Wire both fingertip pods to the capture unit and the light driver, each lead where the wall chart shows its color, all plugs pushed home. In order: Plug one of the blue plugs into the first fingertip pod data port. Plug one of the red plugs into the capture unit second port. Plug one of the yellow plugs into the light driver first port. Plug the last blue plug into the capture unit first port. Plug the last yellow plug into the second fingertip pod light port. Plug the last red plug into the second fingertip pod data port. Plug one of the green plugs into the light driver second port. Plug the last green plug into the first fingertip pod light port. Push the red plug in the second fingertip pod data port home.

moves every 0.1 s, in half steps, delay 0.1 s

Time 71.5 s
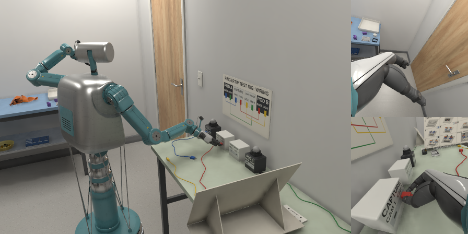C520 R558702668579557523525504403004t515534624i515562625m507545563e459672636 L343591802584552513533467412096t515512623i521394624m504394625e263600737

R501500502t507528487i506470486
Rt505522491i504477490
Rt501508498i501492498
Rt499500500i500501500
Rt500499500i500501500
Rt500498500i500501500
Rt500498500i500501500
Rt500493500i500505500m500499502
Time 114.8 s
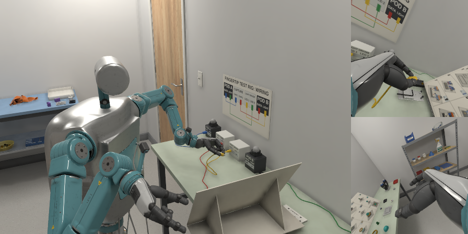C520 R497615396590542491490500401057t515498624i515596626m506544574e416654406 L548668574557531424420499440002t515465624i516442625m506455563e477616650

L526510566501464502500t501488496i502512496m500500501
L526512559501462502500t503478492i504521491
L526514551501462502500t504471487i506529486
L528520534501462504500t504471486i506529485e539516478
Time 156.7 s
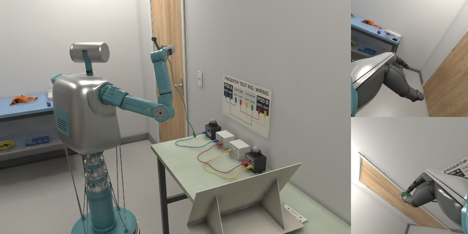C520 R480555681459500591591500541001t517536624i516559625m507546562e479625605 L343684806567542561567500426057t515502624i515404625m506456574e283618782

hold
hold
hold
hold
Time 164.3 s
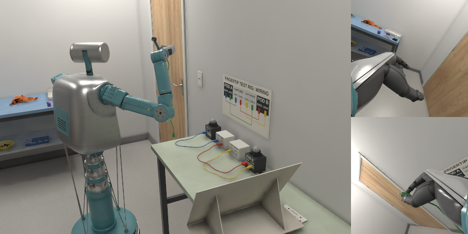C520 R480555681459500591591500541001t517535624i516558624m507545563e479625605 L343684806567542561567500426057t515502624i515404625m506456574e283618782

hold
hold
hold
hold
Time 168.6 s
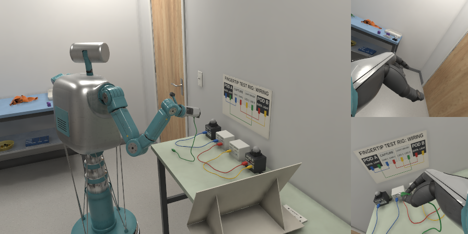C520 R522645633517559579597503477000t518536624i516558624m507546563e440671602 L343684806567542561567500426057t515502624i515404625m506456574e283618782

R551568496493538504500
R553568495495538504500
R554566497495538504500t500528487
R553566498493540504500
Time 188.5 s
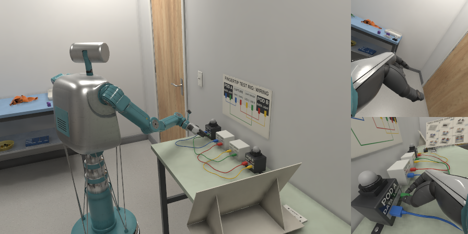C520 R541703704578559522528500404001t516535624i516557625m507545563e455665661 L343684806567542561567500426057t515502624i515404625m506456574e283618782

Rt504526489i505474488
Rt503528487i505472485
Rt503528487i506471485
Ri506472485
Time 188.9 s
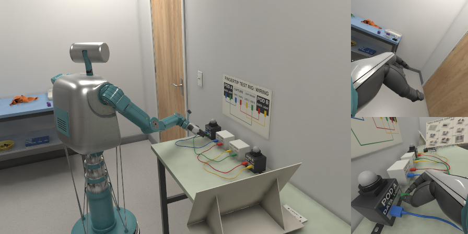C520 R542703704578559522528500404000t517537623i516556625m507545563e455665661 L343684806567542561567500426057t515502624i515404625m506456574e283618782

R508500506504504502500
R513500510507508502500
R517498512507506502500
R520498512503502500500
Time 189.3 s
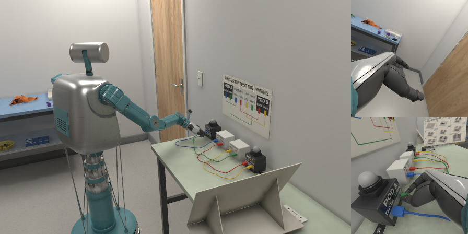C520 R542703704578560521524503403000t516537623i516557625m507545563e455662665 L342684806567542561567500426057t515502624i515404625m506456574e283618782

R519498510
Rt503528487i506470484
R507500505
R503500500
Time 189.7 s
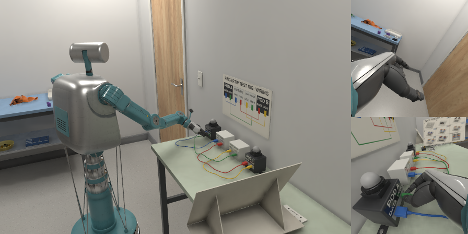C520 R543702705578559521523503403000t515537623i516558625m507545563e456661666 L343684806567542561567500426057t515502624i515404625m506456574e283618782

R503502500
hold
R504500502500500500500
hold
Rt503522491i505474488
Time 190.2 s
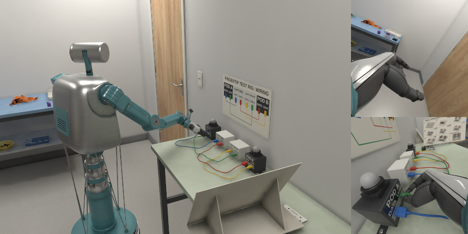C520 R543702705578559521523503403000t515537623i516558625m507545563e456662665 L343684806567542561567500426057t515502624i515404625m506456574e283618782

Rt501509497i501490497
Rt500499500i500501500
Rt500499500i500501500
Rt500498500i500501500
R501502502t500498500i500501500
Rt501495500i500504500m500500501
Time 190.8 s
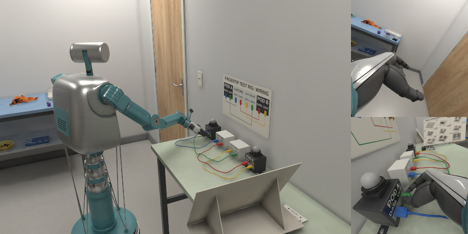C520 R544702705578559521524503403003t514534624i516560626m507545563e456661665 L343684806567542561567500426057t515502624i515404625m506456574e283618782

Rt501492500i500509499m500498504
Rm500497506
Rt500495501i499504500m500499505
R499500498m500500506
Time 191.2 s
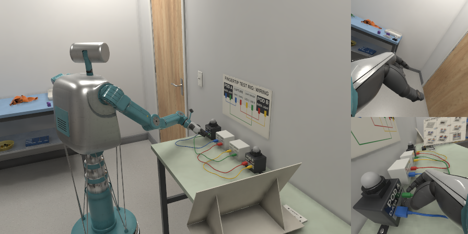C520 R544702705578559521524503403013t515527624i516568625m507543567e456661665 L343684806567542561567500426057t515502624i515404625m506456574e283618782

R495494497m500501506
R489486496t500497501i500501500m500500502
R480472488500498500500t500496500i500503500m500500502e498520466
R471462480499496498500m499500502e494528448
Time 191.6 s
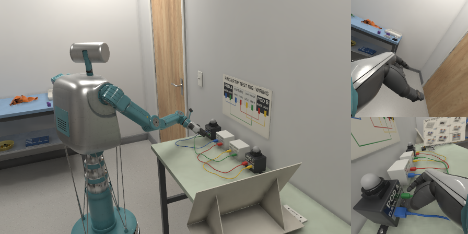C520 R542700704578559521524504403017t515524625i515569626m507543572e455664661 L343684806567542561567500426057t515502624i515404625m506456574e283618782

R460456473499492496500e485536437
R454452466499488496500e469544435
R453452459498486494500
R457458458498488494500
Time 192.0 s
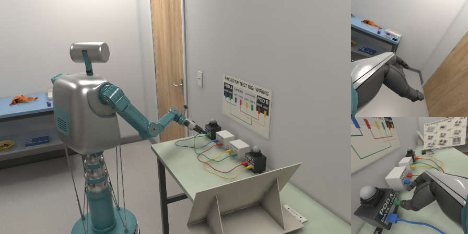C520 R533690698577558527531503405021t515522625i515571626m506543574e450673647 L343684806567542561567500426057t515502624i515404625m506456574e283618782

R469470469499490496500
R481480480497492497500e483512470
R491490489e485508489
hold
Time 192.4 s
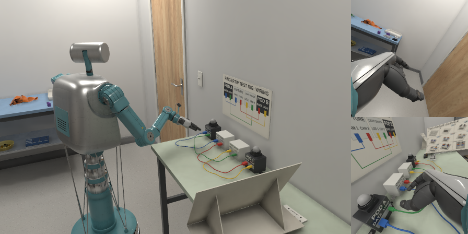C520 R527684692577556531538500407021t515522625i515571626m506543574e447675640 L343684806567542561567500426057t515502624i515404625m506456574e283618782

R500500500
hold
hold
B499496500
B496488500
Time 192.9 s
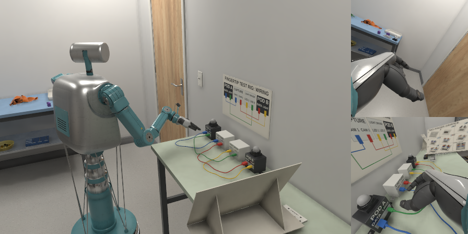C520 R526684692577556531538500407021t515522625i515571626m506543574e447675639 L343684806567542561567500426057t515502624i515404625m506456574e284618781

B493478500
B490469500
B487461500
B485454499
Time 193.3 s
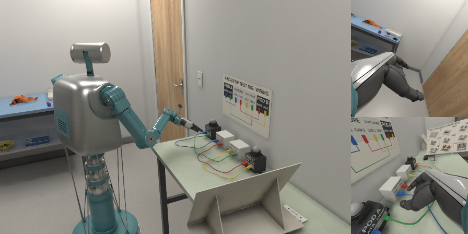C520 R531684682577556531537500407021t515522625i515571626m506543574e452675627 L348684795567542561567500426057t515502624i515404625m506456574e289618769

B483448499
B481444500
B480440500
B480438500
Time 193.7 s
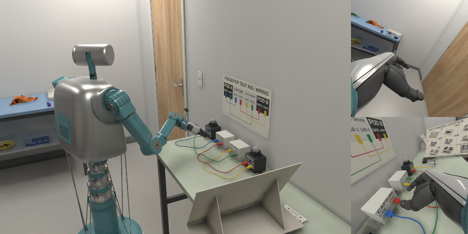C520 R542684658577556531537500407021t515522625i515571626m506543574e463675603 L358684772567542561567500426057t515502624i515404625m506456574e300618745

B480437499
B480438499
B480440500
B481444500
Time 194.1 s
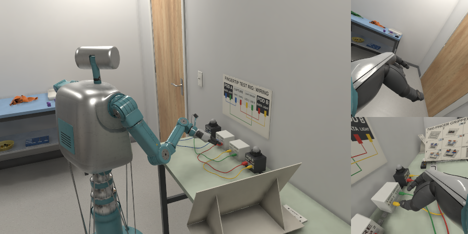C520 R554684631577556531537500407021t515522625i515571626m506543574e475675576 L371684745567542560567500426057t515502624i515404625m506456574e312618718

B483448500
B485454499
B488461499
B490469500
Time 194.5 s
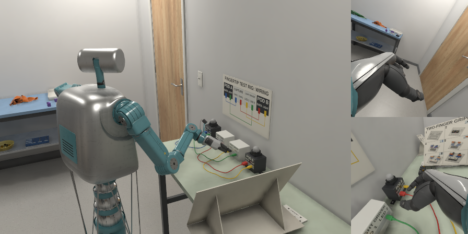C520 R563684609577556531537500407021t515522625i515571626m506543574e484675555 L380684724568542560567500425057t515502624i515404625m506456574e322618698

B492478500
B495487500
hold
hold
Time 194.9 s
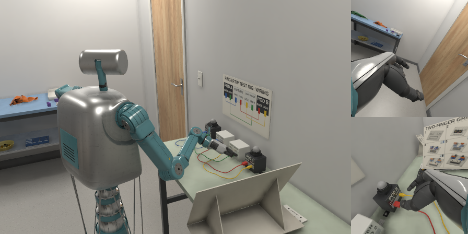C520 R567684600577556531537500407021t515522625i515571626m506543574e487675549 L384684715567542560567500425057t515502624i515404625m506456574e324618692

hold
hold
hold
hold
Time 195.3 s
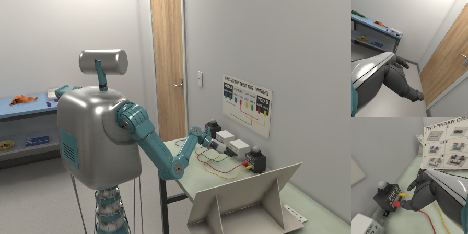C520 R567684601577556531537500407021t515522625i515571626m506543574e486675549 L384684716568542560567500425057t515502624i515404625m506456574e324618692

hold
R507510502
R517522502
R527534504
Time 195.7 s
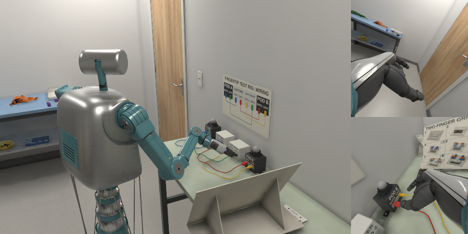C520 R568685601577556531537500407021t515522625i515571626m506543574e487675550 L384684716568542560567500425057t515502624i515404625m506456574e324618692

R534544506t500504500i500497500
R538550508t500506499i500494499m500500499
R539548509t500503500i500497500m501500500
R535542510
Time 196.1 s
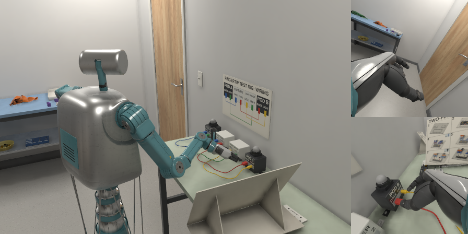C520 R576695603577556530537500407015t515525624i515568625m506543574e489674553 L384684716568542560567500425057t515502624i515404625m506456574e324618692

R530534511
R523526509
R515518506m499500500
R508510504
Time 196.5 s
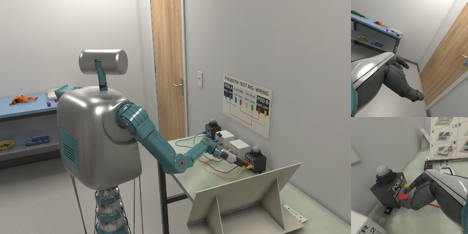C520 R582702605577556531537500407016t515525624i515568626m507543574e491672558 L384684716568542560567500425057t515502624i515404625m506456574e324618692

R504504502
hold
hold
Rt500503500i500496500
Rt500506500i500494500
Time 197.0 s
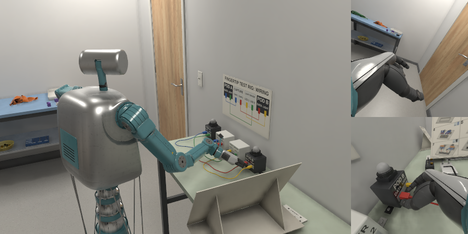C520 R582703605577556531537500407015t515525625i515568626m506543574e491671558 L384684716568542560567500425057t515502624i515404625m506456574e324618692

Ri500494500
Rt500501499i500497499
Rt501505498i501494498m500500499
Rt500503500i500499500m500501500
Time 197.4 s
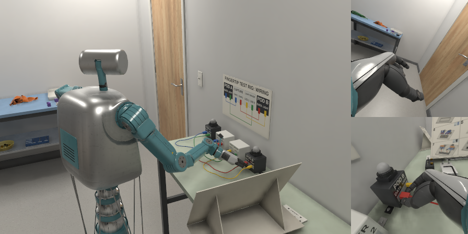C520 R582703605577556531537500407008t515529624i516562625m506543574e491671558 L384684716568542560567500425057t515502624i515404625m506456574e324618692

Rt500504499i500496499
Rt500510498i501490497m500500498
Rt502516495i503483494m500500497
Rt501514496i502486495
Rt501513496i502488496m500500497
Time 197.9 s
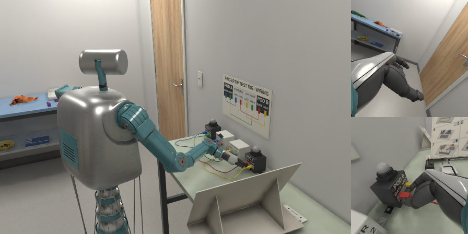C520 R582703605577556531537500407006t515531624i516559625m506544570e491671558 L384684716568542560567500425057t515502624i515404625m506456574e324618692

Rt501511497i501490497m500500497
Rt501510497i502491497m500500497
Rt501512496i502488496m500500497
R504500505504506502500t502522492i504479491m500500497
R508498509507510502500t503530487i505471486m500500497
R512498511507508502500m500500497
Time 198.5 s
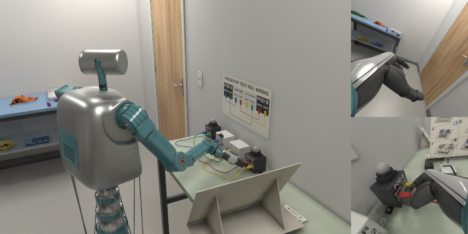C520 R583703605578556529533502406004t514532623i517560625m506544566e491670561 L384684716568542560567500425057t515502624i515404625m506456574e324618692

R515498511503502500500t505529488m500500497
Ri505470485m500501498
Ri505471486m500501498
R507500505
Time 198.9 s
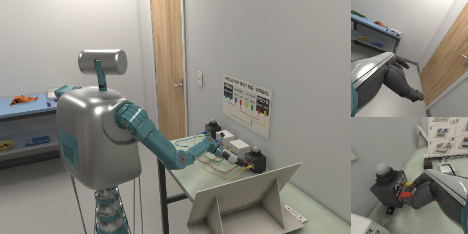C520 R583702606578556528532503405004t513533623i516560625m506545563e492670562 L383684715568542560567500425057t515502624i515404625m506456574e324618692

R503500503
R504500502
R504500502
hold
hold
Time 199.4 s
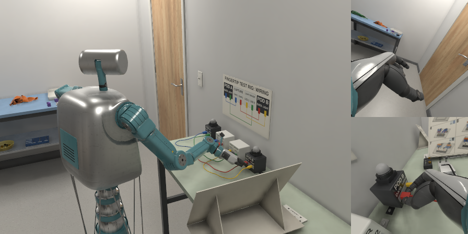C520 R583702605578556529532503405005t513532623i516559625m506545563e491670561 L384684716568542560567500425057t515502624i515404625m506456574e324618692

R503500503t507529488
R500500503t505522492i504478491
Rt501508498i501492498
R501500502t499500500i500501500
Rt499499500i500501500
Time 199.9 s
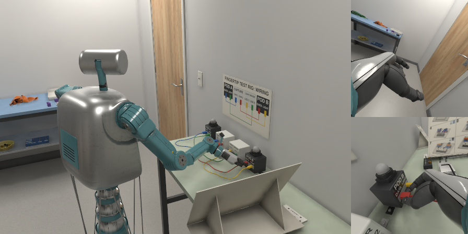C520 R583702605578556529532503405007t514531624i516561625m506545563e491670561 L384684716568542560567500425057t515502624i515404625m506456574e324618692

Rt500498500i500501500
Rt500498500i500501500
Rt500494500i500505500m500500502
Rt501493500i500509499
Ri499508500m500499507
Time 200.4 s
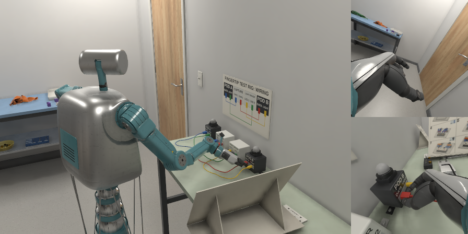C520 R583703606578556529533504406013t513527624i516565625m506545563e491670561 L384684716568542560567500425057t515502624i515404625m506456574e324618692

Rm500499508
R497498500i500501500m500499508
R492490496e501502489
R486480493t501497501i500503500e499506480
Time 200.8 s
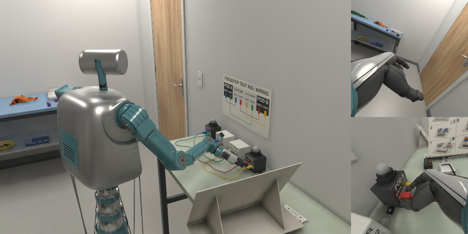C520 R582702606578556529533504406019t514523624i515571625m506544572e491671560 L384684716568542560567500425057t515502624i515404625m506456574e324618692

R477468488502496499500t501496501i500504501m500500502
R470460483502490499500i500504500
R467460478503482497500i500502500
R467462473503474495500
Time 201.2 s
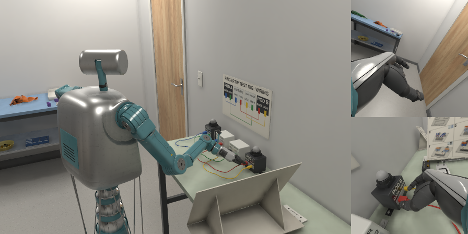C520 R577695603576555534538504407025t515519625i515575625m506544574e488674550 L384684716568542560567500425057t515502624i515404625m506456574e324618692

R467466473505468493500
R467470473505466493500
R469470471505466493500
R470470473508466494500e494478399
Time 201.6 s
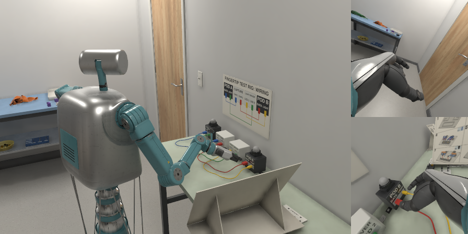C520 R569687598568551553558505419025t515519625i515575625m506544574e485675529 L384684716568542560567500425057t515502624i515404625m506456574e324618692

R470470473508466494500e497468399
R470470473505466493500e497462402
R470470473505466493500e496456404
R470468473505466493500e504440404
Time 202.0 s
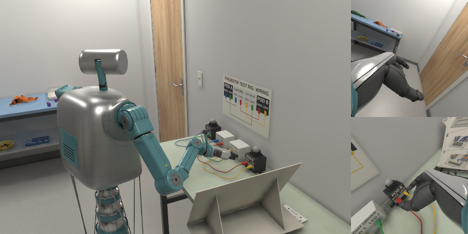C520 R562681593555545571577505437025t515519625i515575625m506544574e484667508 L384684716568542560567500425057t515502624i515404625m506456574e324618692

R471468474505466493500e535398401
R475472476506468495500e546378411
R475474476506468495500e527388429
R472472476505468493500e506404441
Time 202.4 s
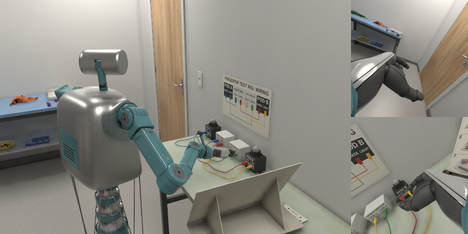C520 R555674588538539584591503458025t515519625i515575625m506544574e490645489 L384684716568542560567500425057t515502624i515404625m506456574e324618692

R471470477505468493500e496416451
R472472479505470496500e487434462
R479480484503476497500e481460471
R487488487503482497500e482480481
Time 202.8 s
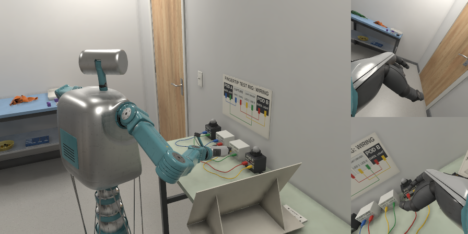C520 R548668583519535592598501480025t515519625i515575625m506544574e488630481 L384684716568542560567500425057t515502624i515404625m506456574e324618692

R494494492
hold
hold
R500500500
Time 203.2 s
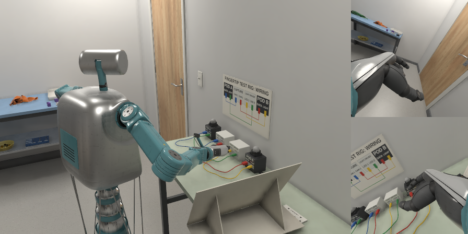C520 R547666582514534593599500485025t515519625i515575625m506544574e487629480 L384684716568542560567500425057t515502624i515404625m506456574e324618692

R500498500500498500500
R499496506502498499500
R499490511504496499500
R498484520508492501500
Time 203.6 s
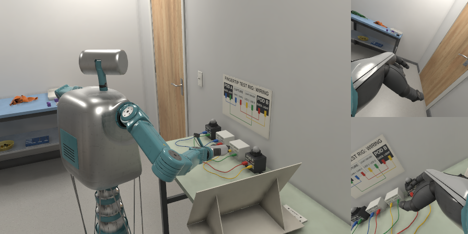C520 R547665584512533594599500487025t515519625i515575625m506544574e487630480 L384684716568542560567500425057t515502624i515404625m506456574e324618692

R494478528513488503500
R491474533514484501500e510508510
R489468537517482502500e515506511
R487464541518480503500e518508516
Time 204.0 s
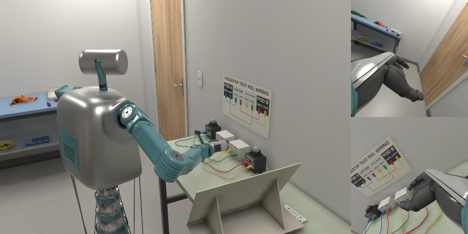C520 R544659591501523597600502498025t515519625i515575625m506544574e489631482 L384684716568542560567500425057t515502624i515404625m506456574e324618692

R484462544517476504500e518508516
R481458547515472506500e521506516
R477458548514470507500e524508519
R474460544509468508500
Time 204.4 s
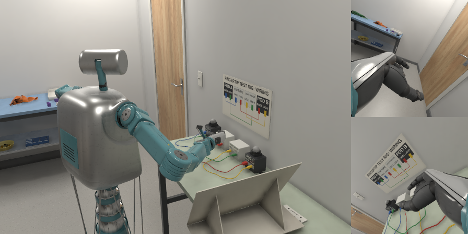C520 R540650601481511598598505519025t515519625i515575625m506544574e494633486 L384684716568542560567500425057t515502624i515404625m506456574e324618692

R475462542505468509500
R475466539500468510500e528500524
R478470533495468509500e528498524
R482476528489472512500e528496524
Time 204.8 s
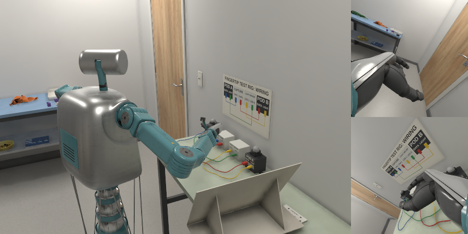C520 R533642609457508590590512541025t515519625i515575625m506544574e500633491 L384684716568542560567500425057t515502624i515404625m506456574e324618692

R487482521482476512500e528490524
R494486515476480512500e528486524
R505490509470486511500e528480521
R514492501466494510500e527478520
